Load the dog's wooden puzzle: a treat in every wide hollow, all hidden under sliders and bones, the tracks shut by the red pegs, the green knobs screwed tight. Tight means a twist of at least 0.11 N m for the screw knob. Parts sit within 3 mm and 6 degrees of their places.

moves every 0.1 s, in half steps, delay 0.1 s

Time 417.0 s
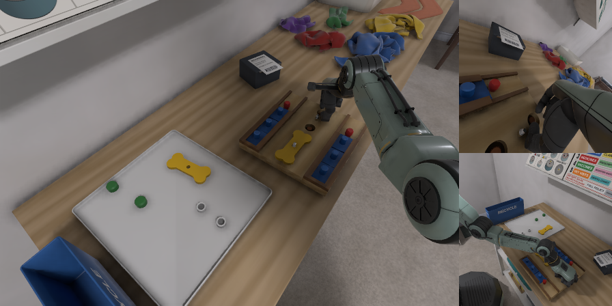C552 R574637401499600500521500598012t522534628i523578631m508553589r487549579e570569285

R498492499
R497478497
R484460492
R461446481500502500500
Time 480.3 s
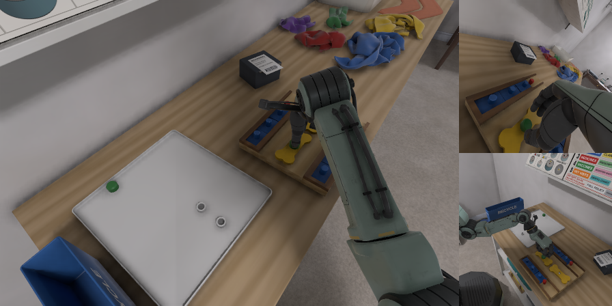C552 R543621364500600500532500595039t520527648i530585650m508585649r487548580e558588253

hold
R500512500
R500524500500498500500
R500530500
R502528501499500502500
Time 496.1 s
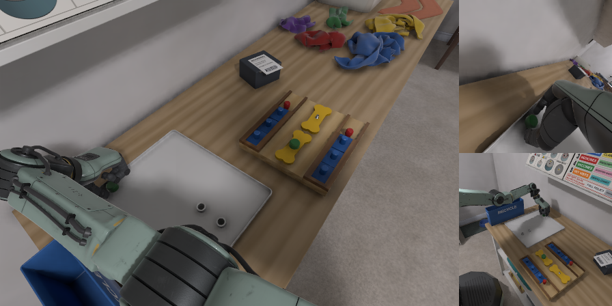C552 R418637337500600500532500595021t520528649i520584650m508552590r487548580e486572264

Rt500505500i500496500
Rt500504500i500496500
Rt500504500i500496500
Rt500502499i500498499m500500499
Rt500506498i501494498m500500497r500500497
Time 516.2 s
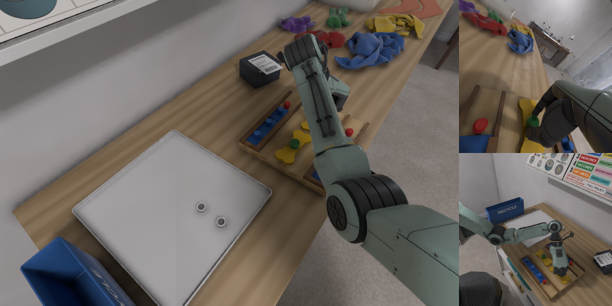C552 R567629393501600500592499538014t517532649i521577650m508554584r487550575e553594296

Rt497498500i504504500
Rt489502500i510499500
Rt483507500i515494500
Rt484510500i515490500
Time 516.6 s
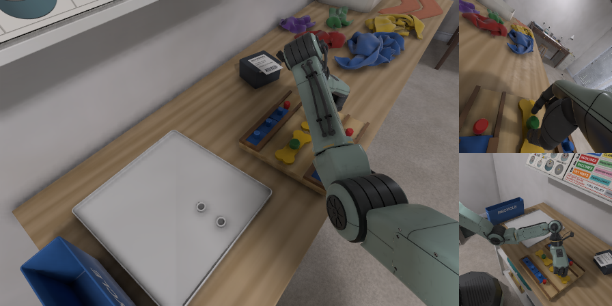C552 R567629393501600500592499538017t511531648i528581650m508554584r487550575e553594296

Rt492510500i508491500
Rt502511500i500490499
Rt509512499i494489497
Rt510512499i493489497
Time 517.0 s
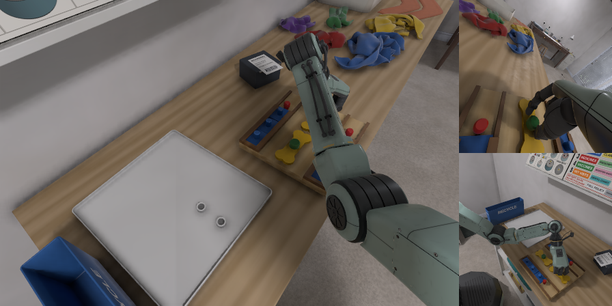C552 R566629393501600499592500538002t500540649i538569649m508554584r487550575e553594296

Rt510507500i495494498
Rt511506500i495495498
Rt512506499i495496498
Rt513507498i494496497
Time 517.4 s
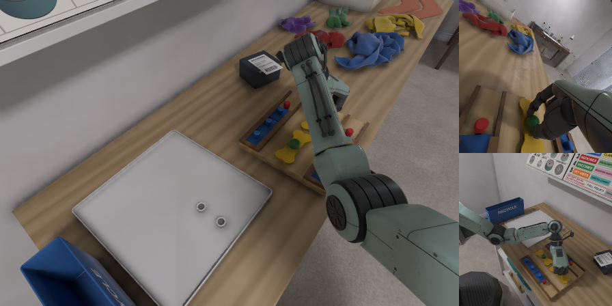C552 R566629393501600499592500538003t503539649i534569650m508554584r487550575e553594296

Rt513508498i493495497
Rt514509497i493494497
Rt513510497i493493497
Rt512512497
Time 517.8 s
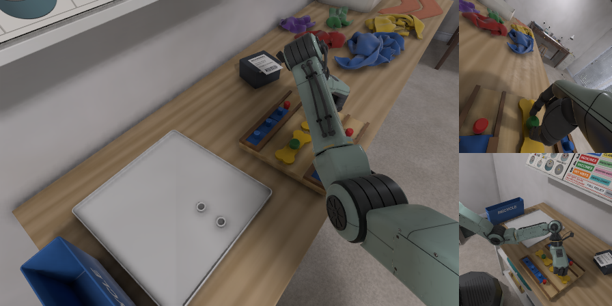C552 R567629393501600499592500538011t512534649i527574650m508554584r487550575e553594296

Ri497492498
Rt503499499i498504500
Rt501496499i499506500
Rt498497499i501506500
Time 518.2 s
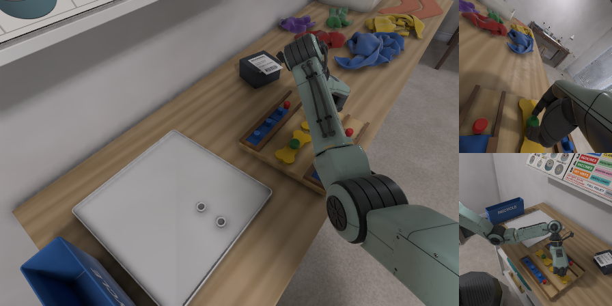C552 R567629393501600500592499538014t518532649i521577650m508554584r487550575e553594296

Rt492500500i507502500
Rt486505500i514496500
Rt483509500i516491500
Rt488510500i511490500
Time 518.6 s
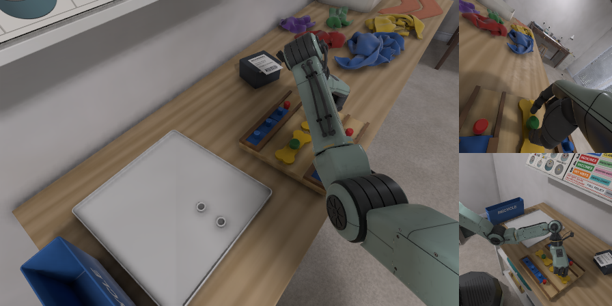C552 R567629393501600500592499538015t507532649i532579650m508554584r487550575e553594296

Rt497510500i503491499
Rt507511500i496490498
Rt510512499i493489497
Rt511508500i495493498
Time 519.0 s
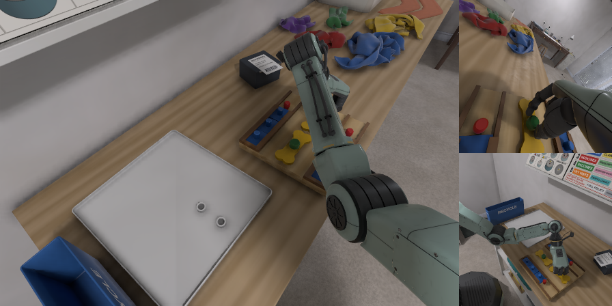C552 R566629393501600499592500538001t501541649i537568649m508554584r487550575e553594296

Rt511507499i496495498
Rt512506499i495495498
Rt513507499i494496498
Rt513507498i493495497
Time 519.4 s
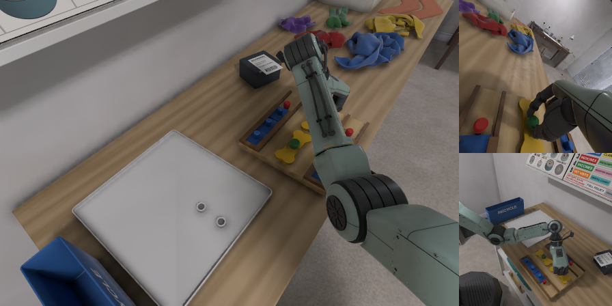C552 R567629393501600499592500538004t504538649i534570650m508554584r487550575e553594296

Rt514508498i493495497
Rt513510497i493493497
Rt513511497i494492497
hold
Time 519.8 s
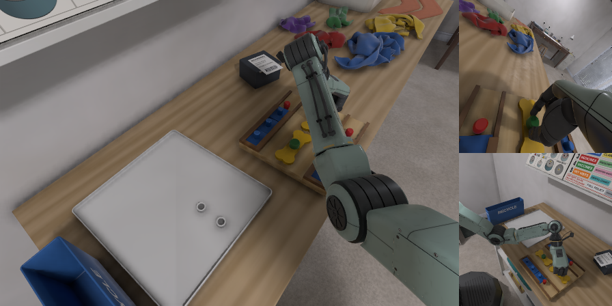C552 R567629393501600500592500538011t513534649i525575650m508554584r487550575e553594296

Rt504500499i497503500
Rt502497499i499506500
Rt500497499i500506500
Rt495499500i505503500
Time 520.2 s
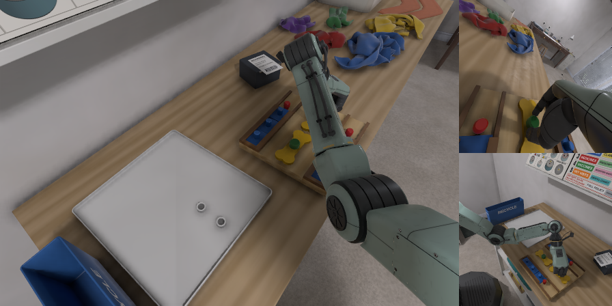C552 R567629393501600500592499538016t517531648i521579650m508554584r487550575e553594296

Rt488502500i512498500
Rt484507500i516493500
Rt485510500i514491500
Rt493510500i506491500
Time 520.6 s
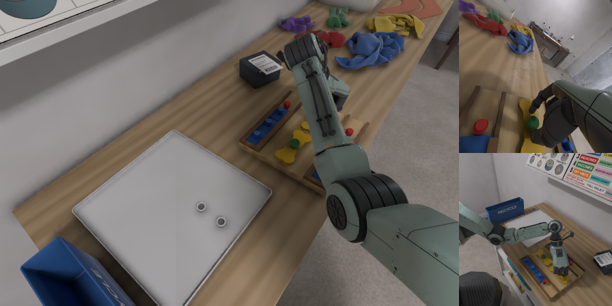C552 R567629393501600500592499538013t504534649i535577650m508554584r487550575e553594296

Rt503511500i498490499
Rt510512499i493488497
Rt512508500i494491498
Ri496495498
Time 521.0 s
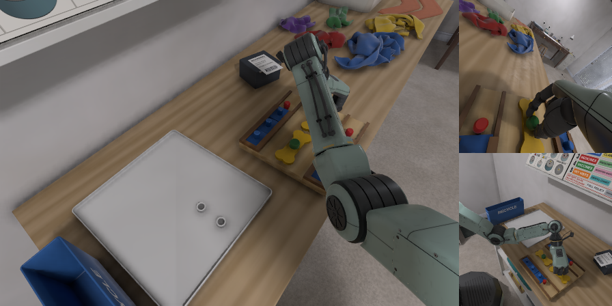C552 R566629393501600499592500538000t501541649i536568649m508554584r487550575e553594296

Rt511507500i495495498
Rt512507499i495495497
Rt513507498i494495497
Rt514508498i493495497
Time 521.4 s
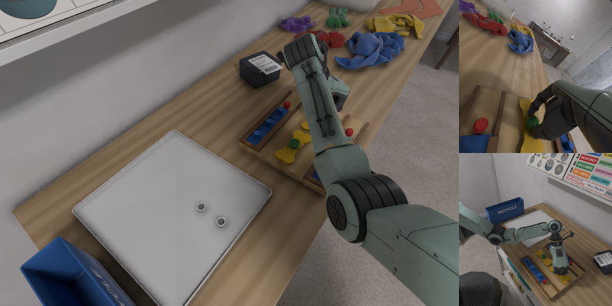C552 R567629393501600499592500538005t504538649i533571650m508554584r487550575e553594296

Rt514509497i492494497
Rt513510497i493493497
Rt512511497i495492497
Rt506500499i497502500
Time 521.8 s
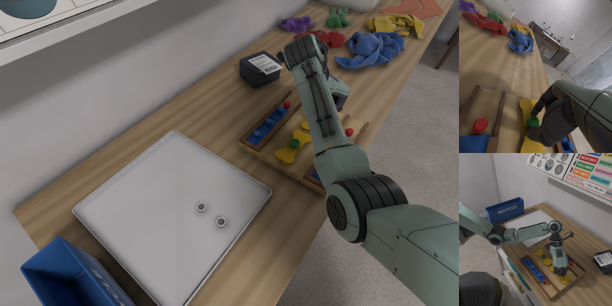C552 R567629393501600499592500538012t514534649i523576650m508554584r487550575e553594296

Rt503498499i499504500
Rt501496499i500506500
Rt498498500i503504500
Rt491501500i509501500
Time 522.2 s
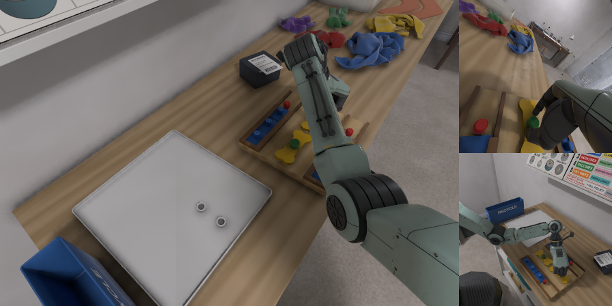C552 R567629393501600500592499538018t518530648i521580650m508554584r487550575e553594296

Rt485506500i515495500
Rt483510500i515491500
Rt490510500i510490500
Rt499510500i501490499
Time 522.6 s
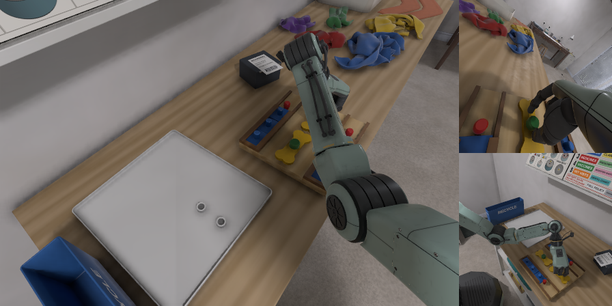C552 R567629393501600500592499538009t501536649i538575650m508554584r487550575e553594296

Rt508511499i495489497
Rt510512499i493489497
Rt511508500i495494498
Rt511507500i495495498
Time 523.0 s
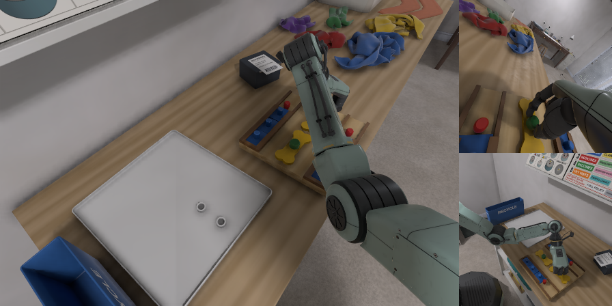C552 R566629393501600499592500538000t501541649i536568649m508554584r487550575e553594296

Rt512506499i495496497
Rt513507498i494496497
Rt513508497i493495497
Rt514509497i493494497
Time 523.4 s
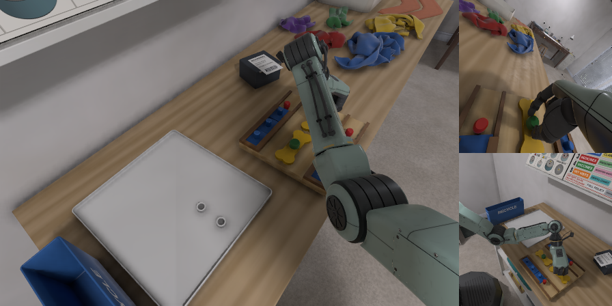C552 R567629393501600499592500538007t506537649i532572649m508554584r487550575e553594296

Rt513510497i493493497
Rt512511497i494492497
hold
Rt503499500i497503501
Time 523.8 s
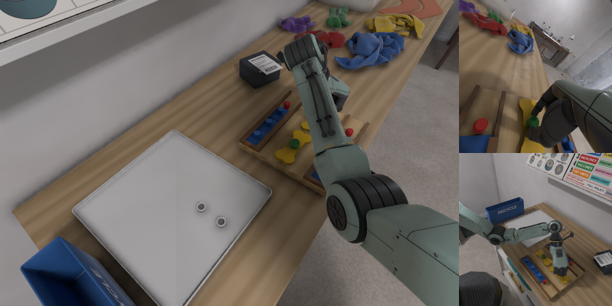C552 R567629393501600499592499538012t516533649i522576649m508554584r487550575e553594296

Rt501497500i499506501
Rt499497499i501506500
Rt494499500i507503500
Rt487503500i513497500
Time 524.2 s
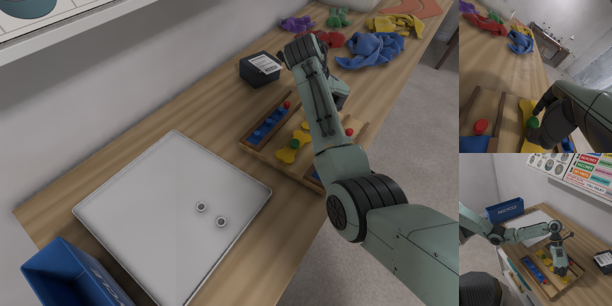C552 R567629393501600500592499538018t517530648i521581650m508554584r487550575e553594296

Rt483508500i516492500
Rt487511500i512490500
Rt496511500i505491499
Rt505511499i497490498
